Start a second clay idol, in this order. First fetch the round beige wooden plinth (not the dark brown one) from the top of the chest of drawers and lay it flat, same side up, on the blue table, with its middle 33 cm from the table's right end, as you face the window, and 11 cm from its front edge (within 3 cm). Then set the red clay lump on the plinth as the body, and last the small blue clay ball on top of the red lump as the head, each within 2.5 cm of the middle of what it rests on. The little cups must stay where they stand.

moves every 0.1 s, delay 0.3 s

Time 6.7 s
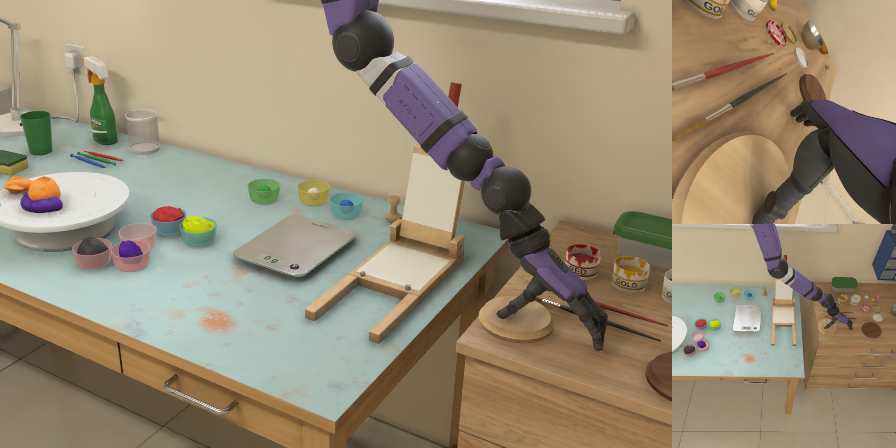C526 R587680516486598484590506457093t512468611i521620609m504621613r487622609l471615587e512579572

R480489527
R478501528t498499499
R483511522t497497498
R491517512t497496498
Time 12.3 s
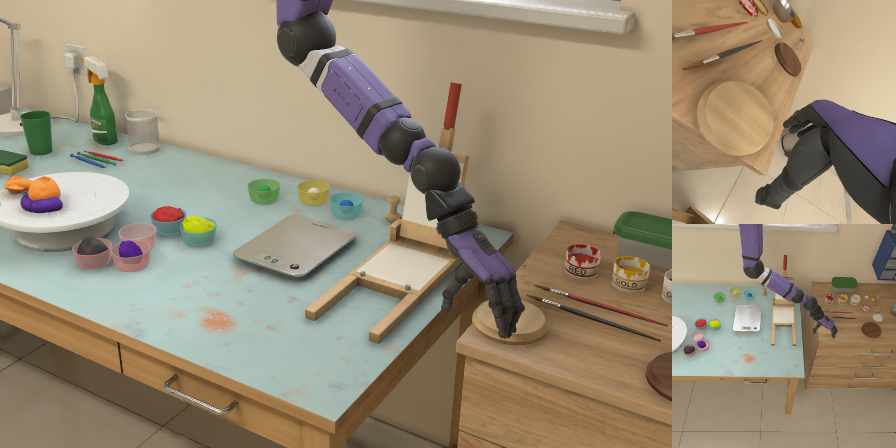C526 R558672514487598485581502442088t515491622i521594622m504595623r487595620l472594602e489581588

Ri500495501m500495500r500496500l500496501
Rt500504500i500495501m500495500r500496500l500496501
Rt500504500i500495500m500495500r500496500
Rt500505500i500496500m500495500r500496500l500501500
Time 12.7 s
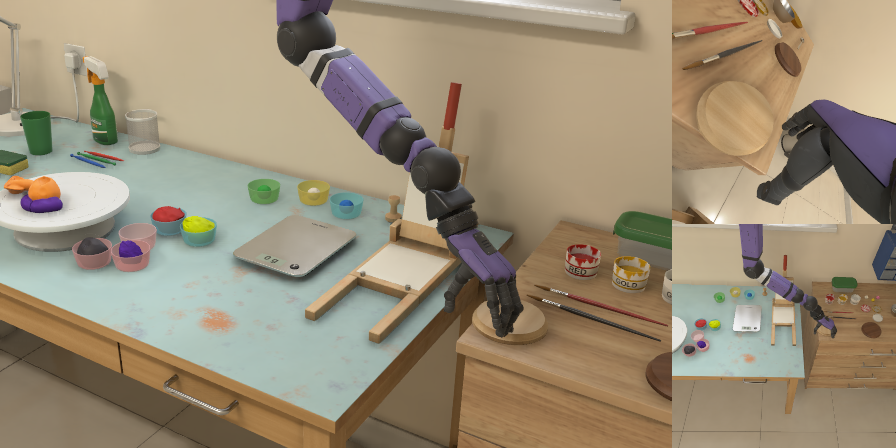C526 R558672515486598484581502442078t515496622i521590623m504588623r488590620l472588604e489581588

Ri500497500m500495500r500496500
Rt500505500i500495500m500495500r500496500l501500500
Rt500505500i500495500m500495500r500496500l501497501
Rt500506500m500495500r500496500
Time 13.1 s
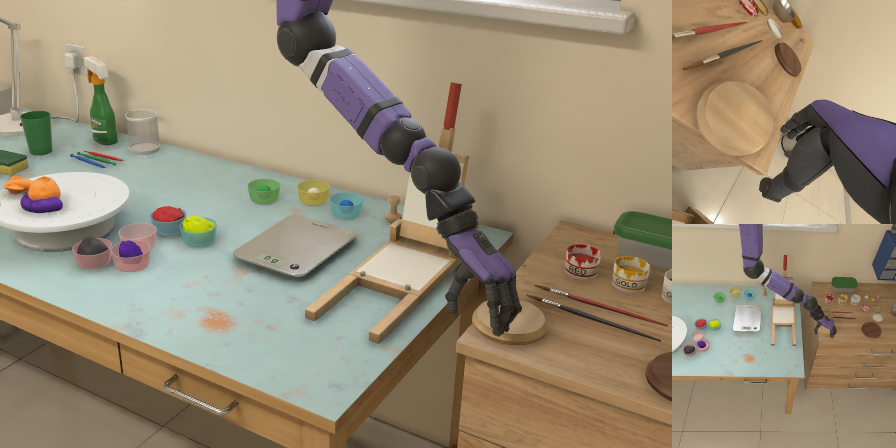C526 R558672515486598484581502442068t515501622i521584623m504583623r488585620l472587605e489581588

Rt500506500i500496500m500495500r500495500l500497501
Rt500506500i500495500m500495500r500495500l500496501
Rt500506500i500495500m500495500r500495500l500496501
Rt500506500i500495500m500495500r500494500l500496501
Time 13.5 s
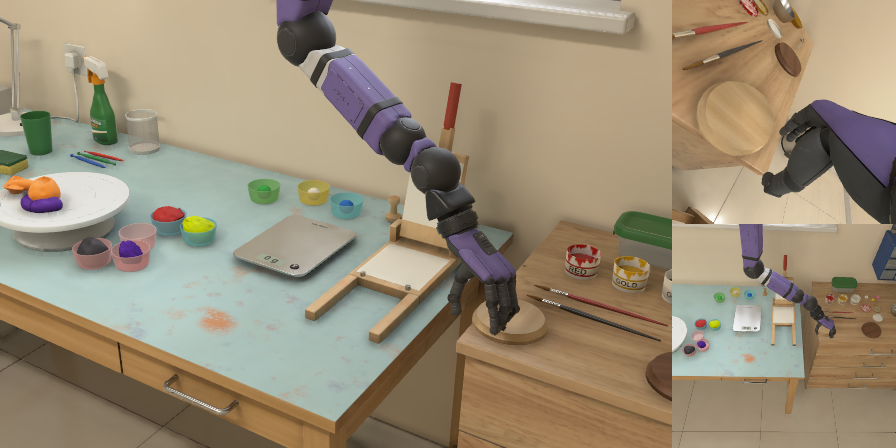C526 R558672515486598484581502442054t515508622i521579623m504576623r488580620l473584606e489581588

Rt499506500i500494500m500495500r500494500l500496501
Rt499505500i500495500m500495500r500494500l500496501
Rt500505500i500494500m500495500r500494500l500495501
Rt500505500i500494500m500495500r500494500l500495501
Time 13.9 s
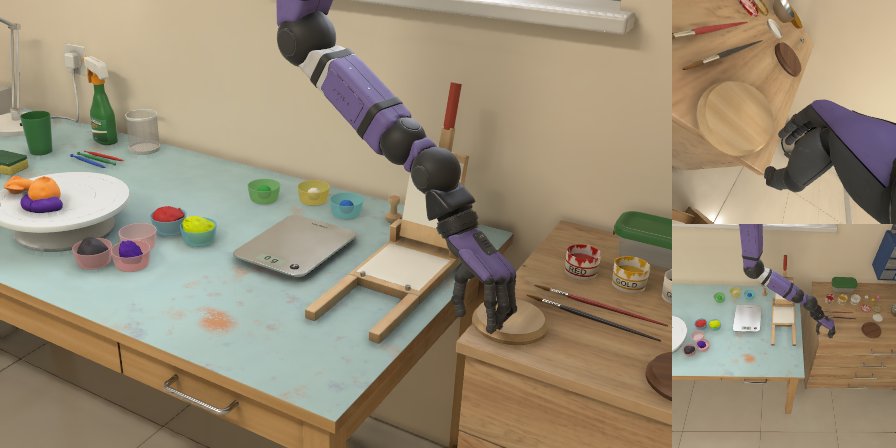C526 R558672515486598484581502442040t515516622i521572623m504569623r488572620l473579607e489581588

Rt500506500i500494500m500495500r500494500l500495500
Rt500506500i500494499m500495500r500494500l500496500
Rt500506500i500494499m500495500r500494500l500496500
Rt500506500m500495500r500494500l500494500
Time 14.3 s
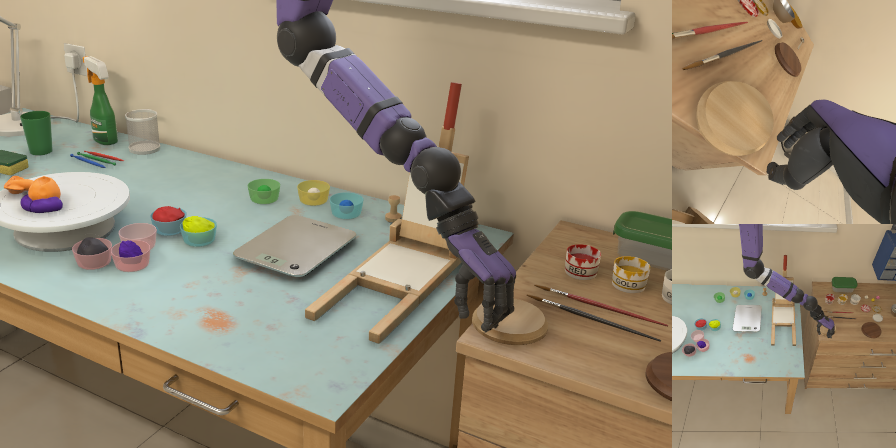C526 R558672515486598484581502442029t515521622i521565623m504564623r488566620l472574608e489581588

Rt500506500m500495500r500494500l500494500
Rt500507499i500497499m500495499r500494500l500495500
Rt500507500i500496499m500495500r500494500l500495500
Rt500506500l500496500
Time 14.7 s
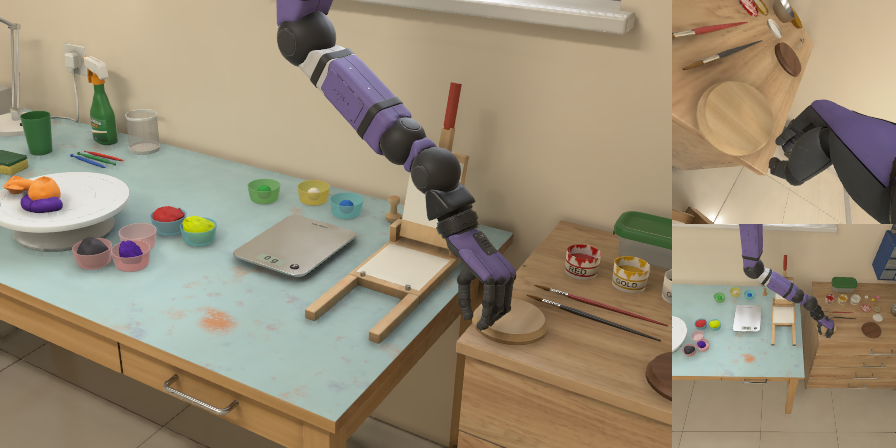C526 R558672515486598484581502442015t515528623i521559622m504557623r488558620l472567608e489581588

Rt500505500i500503501l500495500
Rt500499500i500506502m499507500r500508500l500502500
R504499503500499500500t500489500i500514502m499521502r500517500l499511500
R508499506500498500500t500480500i500515501m500521500r500522500l500515500
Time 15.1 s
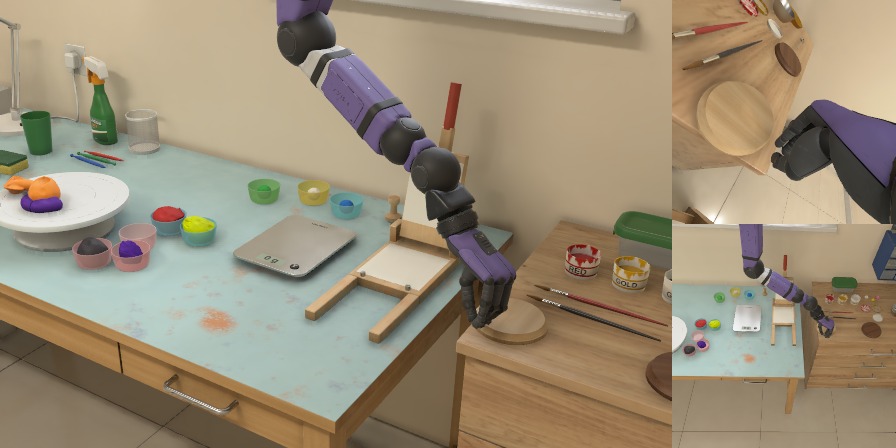C526 R558672515486598484581502442002t515537622i521556621m504552623r488551620l472561608e489581588

R510499508500498499500t500474500i500523500m500526499r500527499l499520498
R510499508500498499500t500474500i500526498m500526498r500524500l500522495
R510499508500498500500t500476499i500526496m500524500r500528499l500521493
R511499508500497500500t500475496i500525492m500525496r500525497l499524488
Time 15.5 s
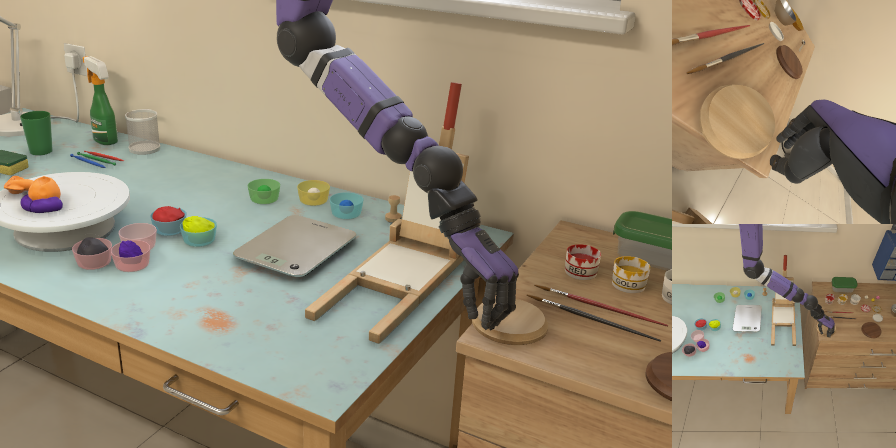C526 R561672517487598484582501443042t515518623i521575624m504576624r487576620l471576608e489581588

R511499508t500476493i500525487m500527490r500528490l500521487
R510499508499498500500t500478492i500518489m500519490l500518486
R510498508499497500500t498488495i500511493m500511493
R510499508t500495497r500504497
